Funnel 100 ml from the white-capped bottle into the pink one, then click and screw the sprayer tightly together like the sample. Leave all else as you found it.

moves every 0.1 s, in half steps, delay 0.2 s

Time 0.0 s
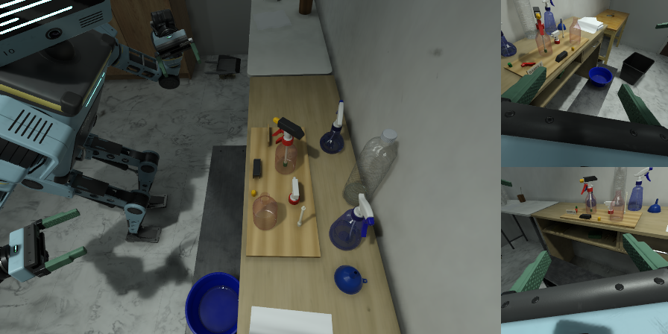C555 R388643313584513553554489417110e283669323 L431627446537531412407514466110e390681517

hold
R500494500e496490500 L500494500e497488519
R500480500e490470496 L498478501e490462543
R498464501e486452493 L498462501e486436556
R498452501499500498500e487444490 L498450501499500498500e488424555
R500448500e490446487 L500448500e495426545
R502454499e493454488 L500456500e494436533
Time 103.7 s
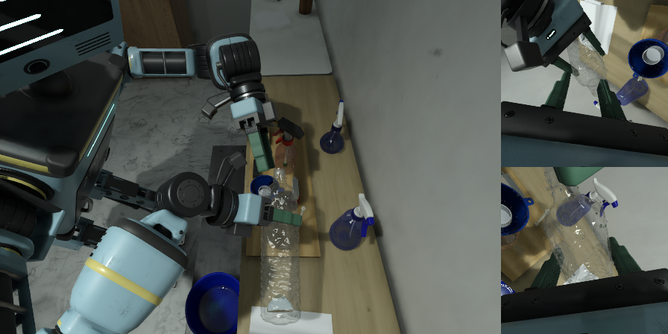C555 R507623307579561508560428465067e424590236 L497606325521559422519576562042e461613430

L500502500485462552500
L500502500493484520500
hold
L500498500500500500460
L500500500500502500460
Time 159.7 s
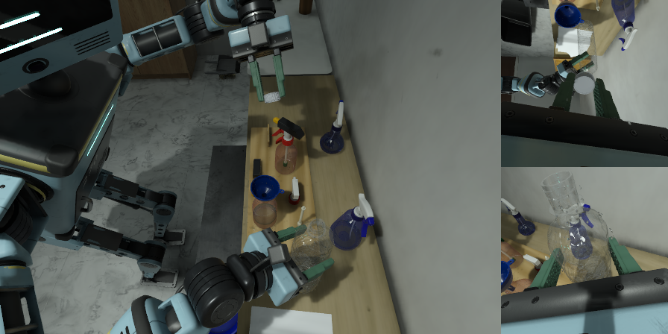C555 R520625297581540542550489414068e415619229 L501584352516571431597477498030e458590443

R479482565459502489500 L501508476
R480480562459502489500 L503512466
R480480562459502489500 L505514459
R482482555463502489500 L504514462
R486486545469502493500 L503512466
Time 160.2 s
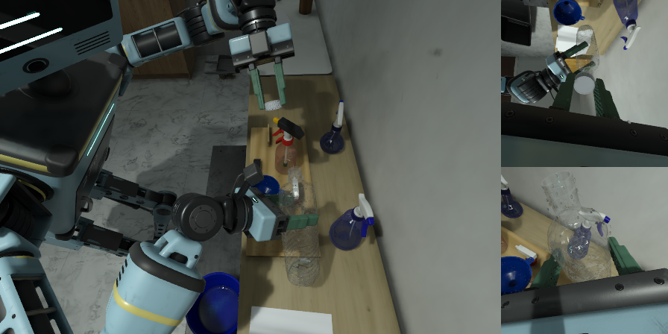C555 R515619313586545524545452425068e427615238 L501586347516571431597477498030e459590440

R490490532479500496500 L501508476
R493494520488500496500 L500506485
R497498508493500499500 L501504493
hold
L500500500
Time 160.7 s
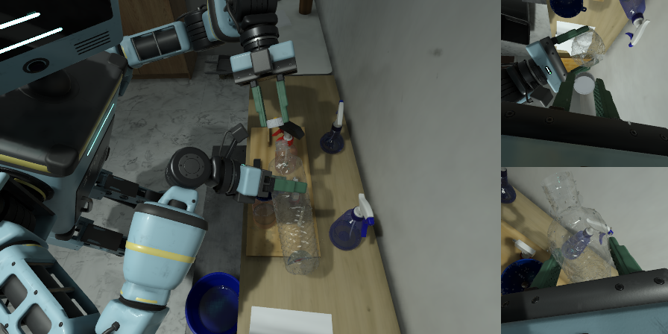C555 R512616324589544511541432439068e437612247 L501589339516571431597477498030e459590434

R500500500
hold
hold
hold
hold
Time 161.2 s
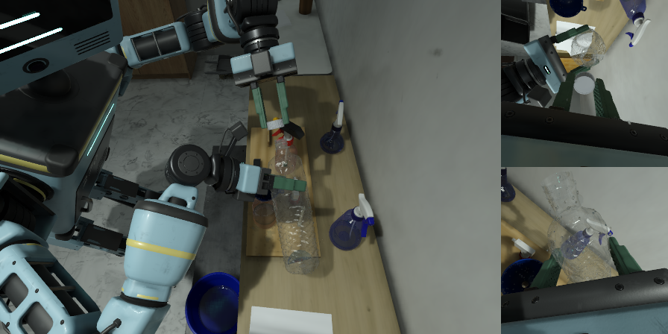C555 R512616324589544511541432440068e438611248 L501589338516571431597477498030e459590434

hold
hold
hold
hold
L501502502
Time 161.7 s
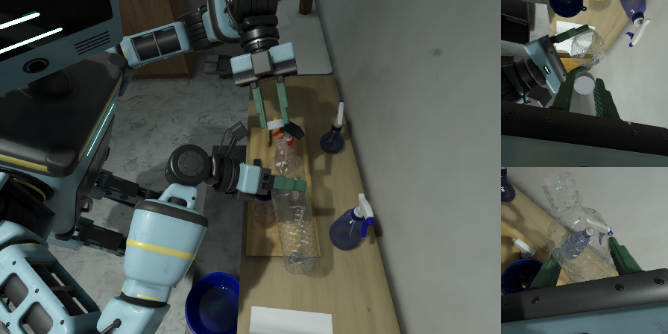C555 R512616324589544511541432439068e438611248 L501589338516571431597477498030e459590434

L502506504501502502500
L505514507
L506522508
L508526510501502502500
L508524508
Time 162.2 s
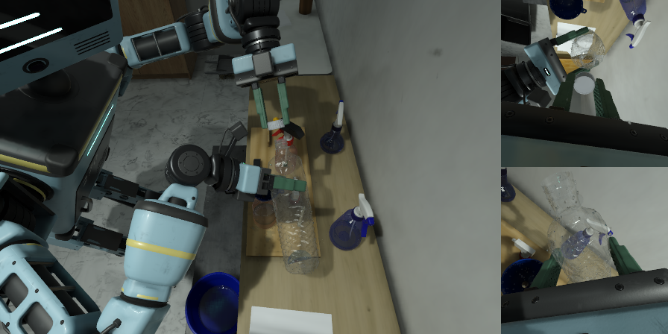C555 R512616324589544511541432439068e438611248 L502591339515571432597477497030e459591434

L504522500
L504518494
L503510492
L502506495
hold
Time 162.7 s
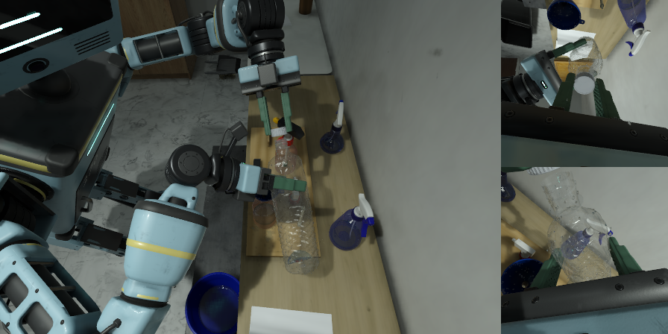C555 R512616324589544511541432439068e438611248 L504597340513572432598478496030e460595435

hold
hold
hold
L499500498
L500504496
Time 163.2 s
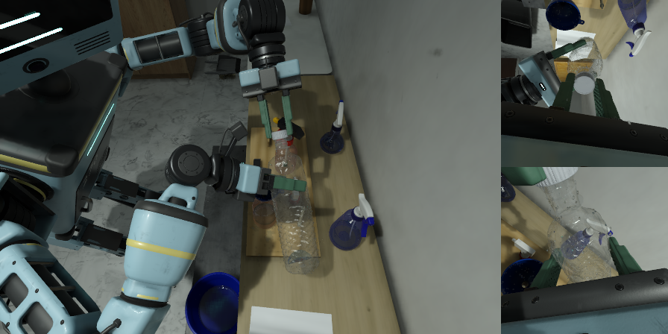C555 R512616324589544511541432439068e438611248 L504598339514572432598478496030e460595435

L501506493
L501506493
L502506495
L500506496
R500500500500500500505 L500506496
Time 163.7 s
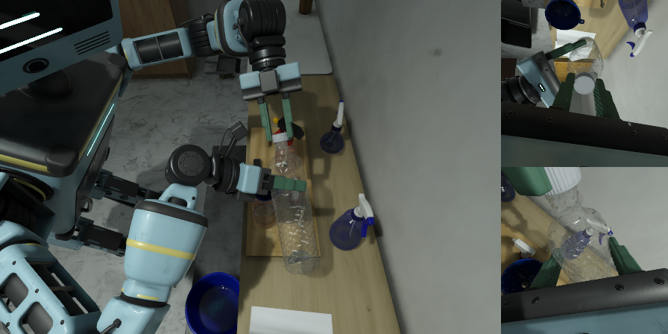C555 R512616324589544511541432439068e438611248 L504599338514572432598478496030e460596434

L501508493
R500500500500500500500 L500500500
hold
hold
hold
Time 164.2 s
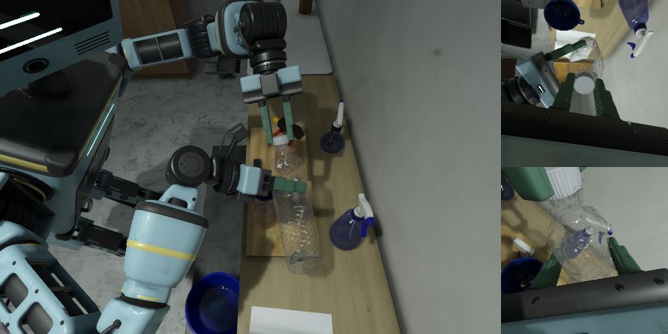C555 R512616324589544511541431440067e438612248 L504599338513572432598478496030e460596433

hold
hold
hold
hold
hold
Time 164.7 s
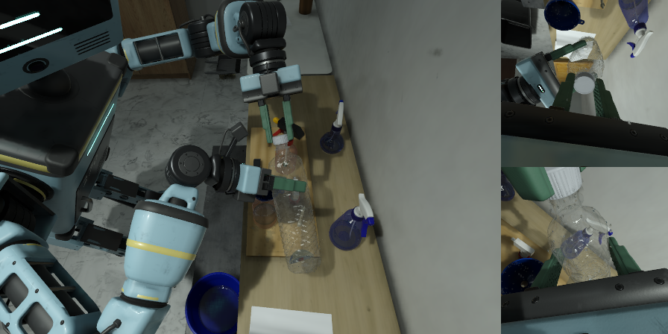C555 R512616324589544511541431440067e438612248 L504599338514572432598478496030e460596433

hold
hold
hold
hold
hold
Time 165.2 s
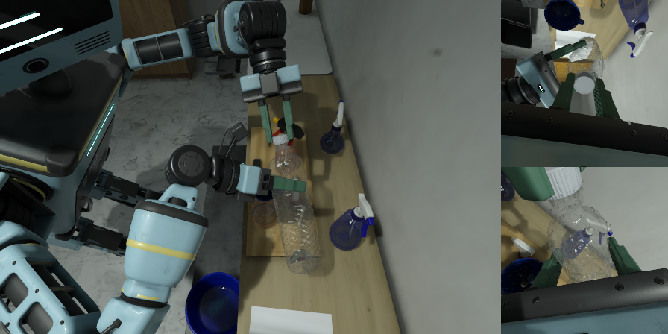C555 R512616324589544511541431440067e438612248 L504599338514572432598478496030e460596433

L499500498498500501500
L499502498
hold
L501502497
hold
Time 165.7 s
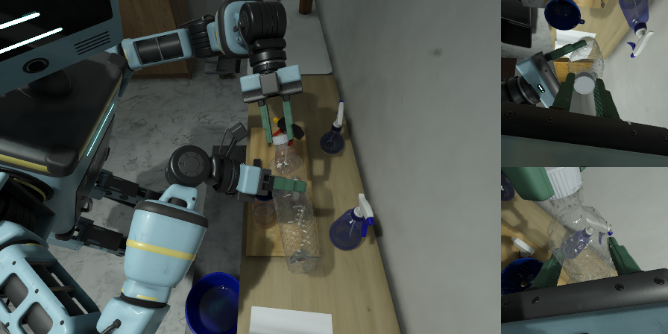C555 R512616324589544511541431440067e438612248 L504599338513572432598478497030e460596433

hold
hold
hold
hold
hold
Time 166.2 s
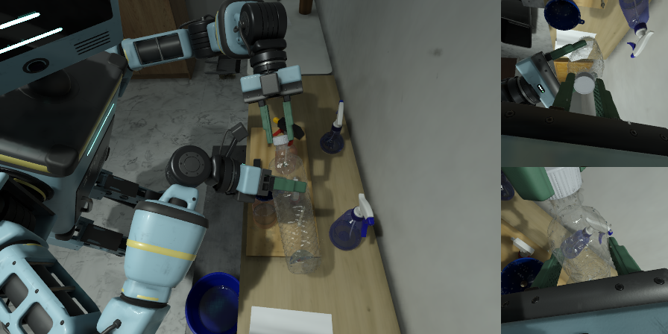C555 R512616324589544510541431440067e438612248 L504599338513572431598479497030e460596433

hold
hold
hold
hold
hold
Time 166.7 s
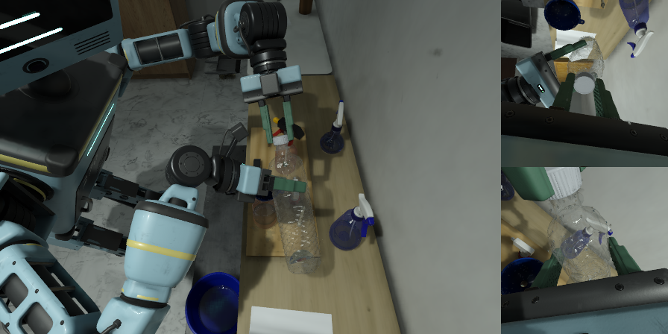C555 R512616324589544510541431440067e438612248 L504599338513572431598479497030e460596433

hold
hold
hold
hold
hold
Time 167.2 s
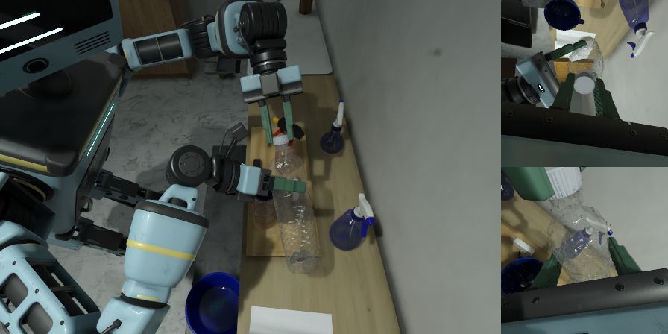C555 R512616324589544510541431440067e438612248 L504599338513572431598479497030e460596433

hold
hold
hold
hold
hold
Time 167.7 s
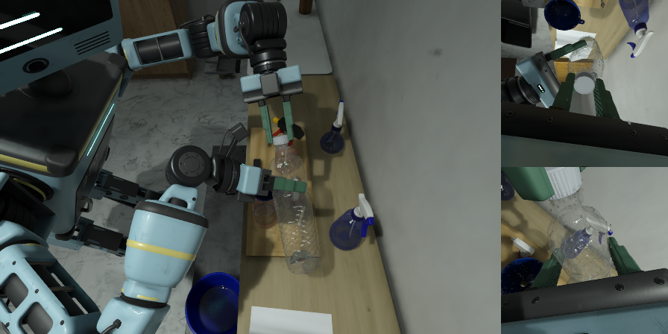C555 R512616324589544510541431440067e438612248 L504599338513572431598479497030e460596433

hold
hold
hold
hold
hold
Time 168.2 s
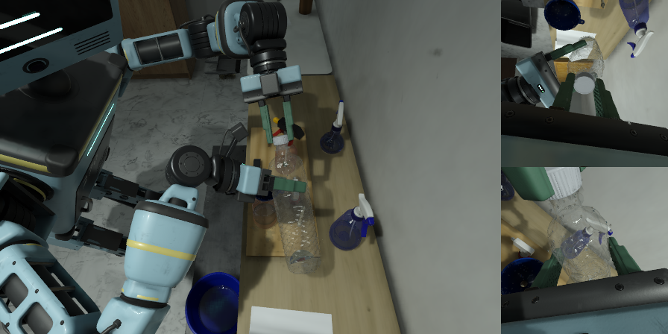C555 R512616324589544510541431440067e438612248 L504599338513572431598479497030e460596433

hold
hold
hold
hold
hold
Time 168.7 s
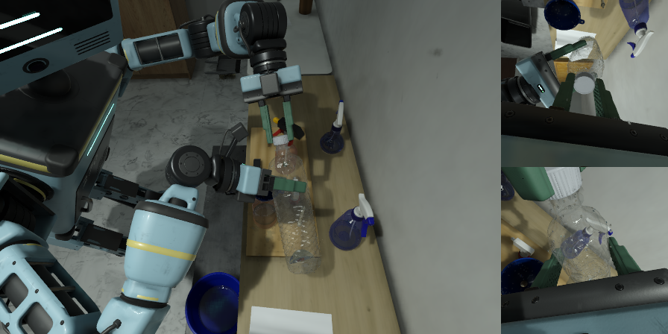C555 R512616324589544510541431440067e438612248 L504599337513572431598479497030e460596433

hold
hold
hold
hold
hold
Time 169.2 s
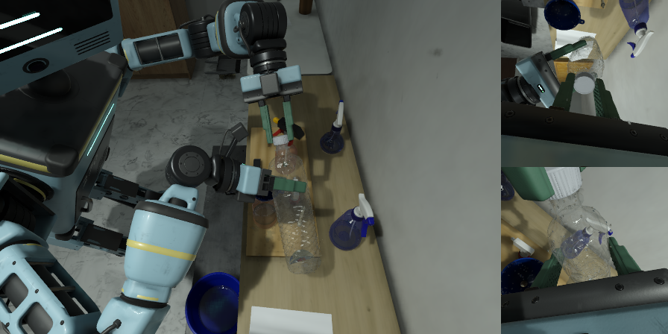C555 R512616324589544510541431440067e438612248 L504599337513572431598479497030e460596433

hold
hold
L499502498507532469500
L499502498512562441500
L499502498514574429500
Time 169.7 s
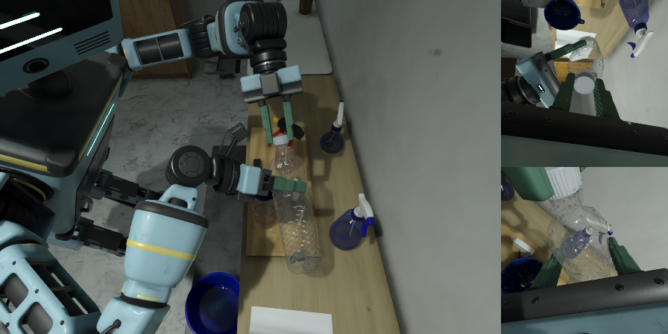C555 R512616324589544510541431440067e438612248 L504599337513572431598479497030e460596433

L499502498514574429500
L499502498515576427500
L498502496515576427500
L500500496513576427500
L500500496511576428500
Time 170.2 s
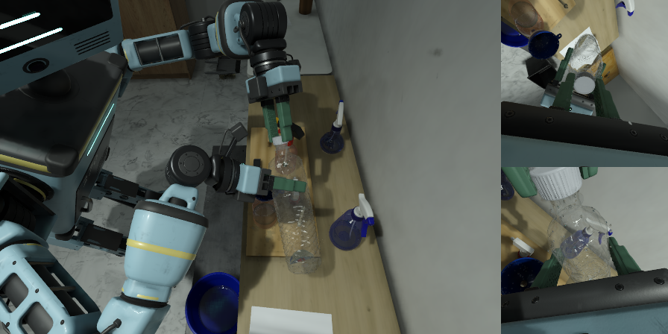C555 R512616324589544510541431440067e438611248 L504600338513572432548436441030e460597433

L498502496513578427500
L498502496513578427500
L498500496512576430500
L498500496512576430500
L497500497512578430500
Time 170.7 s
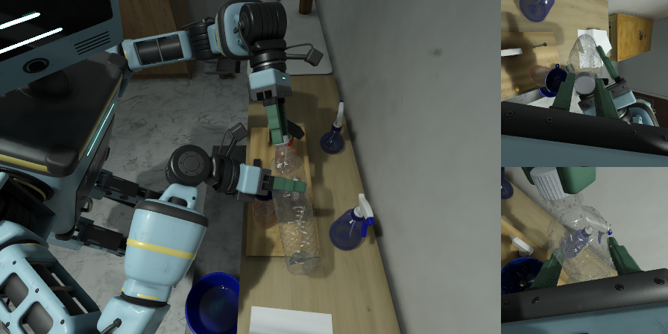C555 R512616323589544510541431441067e438611248 L505600338514573433455444430030e460597432

L497500497512578430500
L497502497514578429500
L497502497514580429500
L497502497515580431500
R501498502 L497502497515578431500
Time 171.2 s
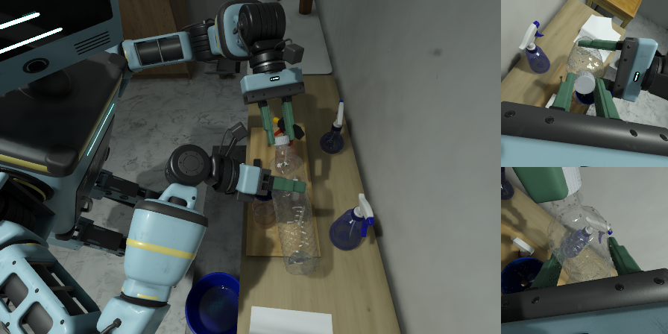C555 R511616324589545510541431440067e438611248 L505600337515572432402502481030e461598432

L497502497517578430500
L497502497517578430500
L497502497516578429500
L497504497517578430500
L499504498517576430500
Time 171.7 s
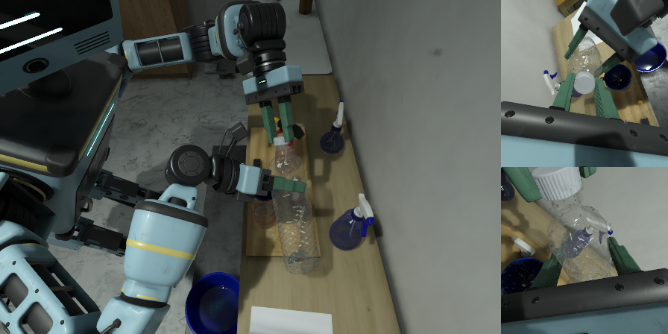C555 R511616324589544510541432439067e438611248 L505599337515571432435559548030e461599432

L498504496517576430500
L499504498516576429500
L498502496516576429500
L499502498517576430500
L498502496516570433500
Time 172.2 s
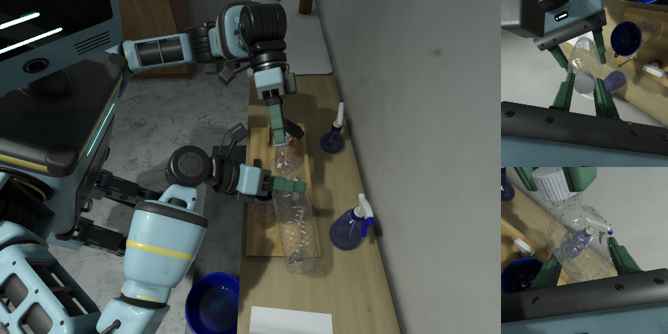C555 R512616324589544511541432439067e438612247 L504600337514571431526565572030e461600432

L498502496510546457500
hold
hold
hold
hold
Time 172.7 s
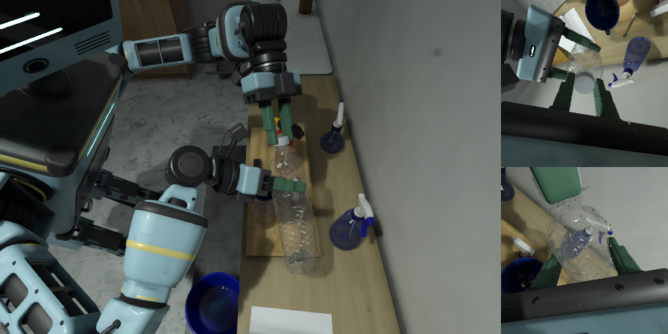C555 R512616324589544510541432439067e438612247 L504600337513572432579533551030e461599431

hold
hold
hold
L498498501
L498494505
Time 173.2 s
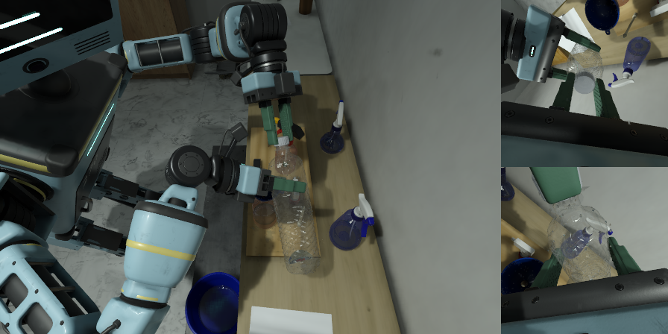C555 R512616324589544510541432439067e438612247 L504600337513572432579533551030e461599431

L498494505
hold
hold
hold
L498500501
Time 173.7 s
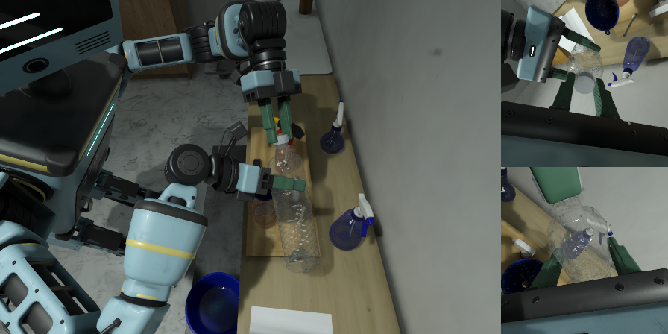C555 R511616324589544511541432440067e438611248 L504599338514572432579533551030e461599431

L499500498500500500513
hold
L500500500
hold
L501502502498496505500
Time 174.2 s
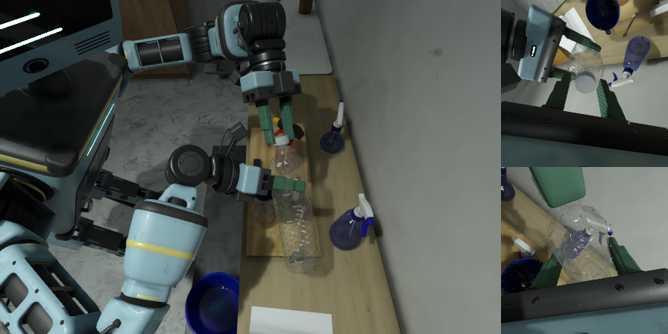C555 R512616324589544511541432440067e438611248 L504599337514572432579533551043e461599431

L500500500493472529500
L500500500488444555500
L500500500487430568500
L500500500486428571500
L500500500485428569500
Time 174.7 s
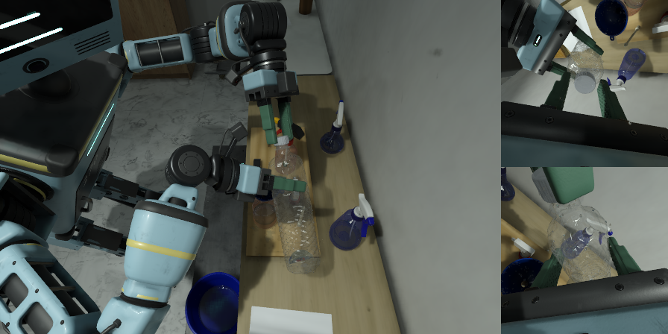C555 R512616324589544511541432440067e438612248 L504599337513571431559550563043e461599431

L500500500485428569500
L500500500485428569500
L500500500485428569500
L500500500485428569500
L500500500485426569500
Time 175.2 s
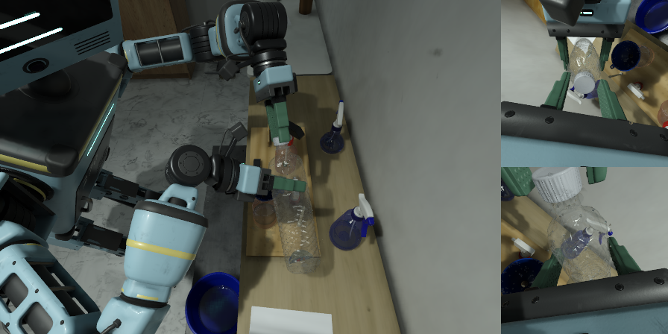C555 R512616324589544511541432440067e438611248 L504599337513572431470569566043e461599432

L500500500486426571500
L500500500485428569500
L500500500485428569500
L500500500485428569500
L500500500485428569500
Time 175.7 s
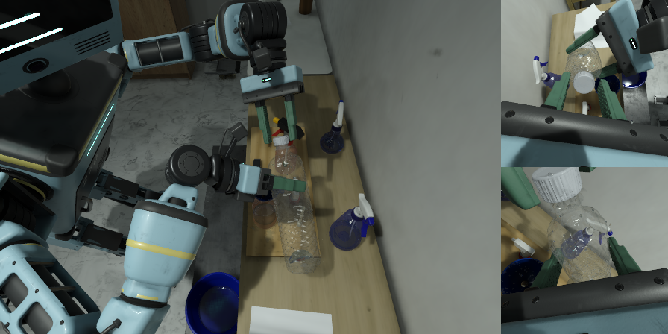C555 R512616324589544511541432440067e438611248 L504599337513572432406531514043e461598432

L500500500485428569500
L498500501485428569500
L498500501485428569500
L500500500483428570500
L500500500486432564500
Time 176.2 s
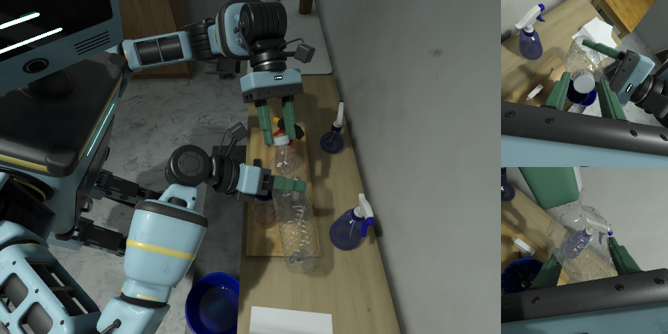C555 R512616324589544511541432440067e438611248 L504599337513572432419469451043e460598432

L500500500492456542500
hold
hold
L500500500500500500460
L500500500500500500460
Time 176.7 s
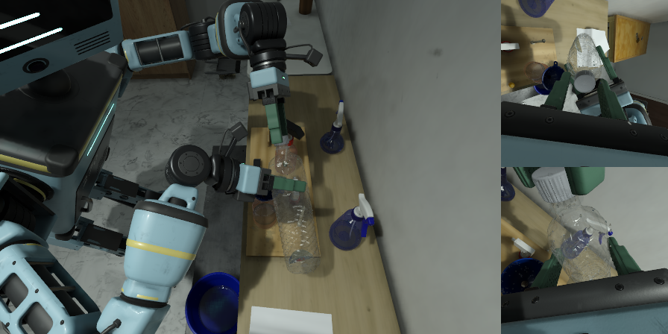C555 R512616324589544511541432440067e438611248 L504599338513572432469437428043e460597433

L500500500500500500463
hold
hold
hold
hold
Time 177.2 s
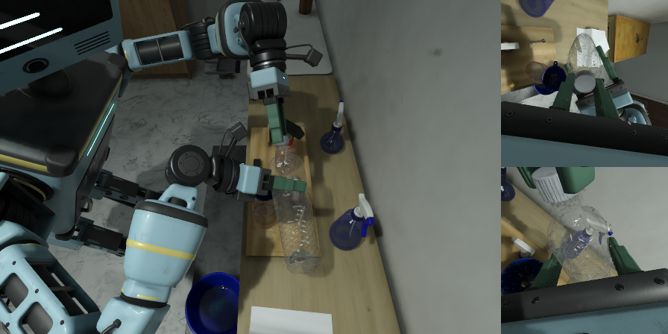C555 R512616324589544511541432440067e438611248 L504599338513572432469437428029e460597432

hold
L500500500500506496500
L500500500505530470500
L500500500512556445500
L499500498516570433500
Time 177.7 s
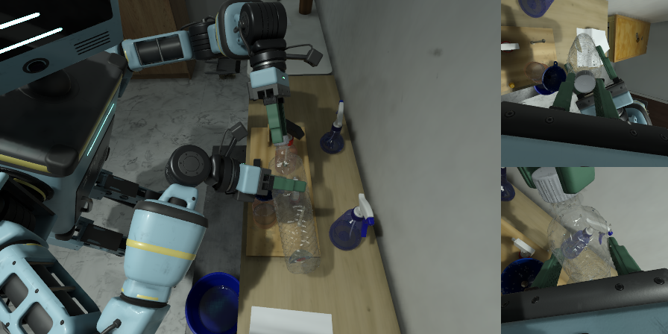C555 R512616324589544511541432440067e438611248 L504599338513572432467438429029e460597432

L499500498515572431500
L499500498512574430500
L499500498512574430500
L499500498513574432500
L499500498513574432500
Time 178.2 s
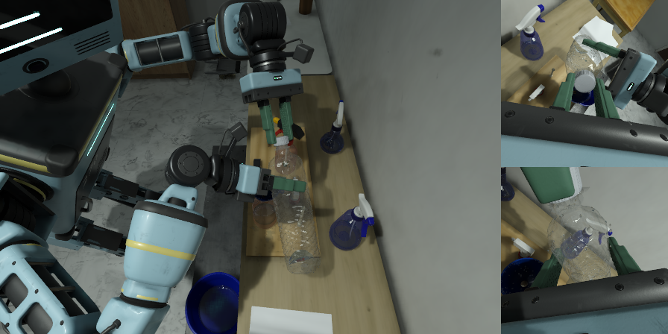C555 R511616324589544510541431440067e438611248 L504600338513572432409483463029e460598432

L499500498513574432500
L499500498513574432500
L497500499513574432500
L497500499515574431500
L497500497515574431500
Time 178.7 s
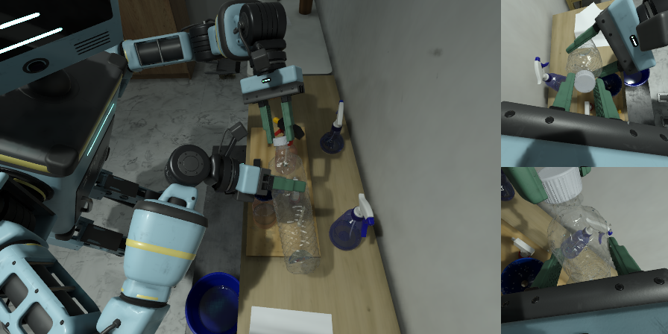C555 R511616324589544510541431440067e438611248 L504600337514572432415544529029e461598432

L499500498514572434500
R500500500500500500500 L500500500499496503500
hold
hold
hold
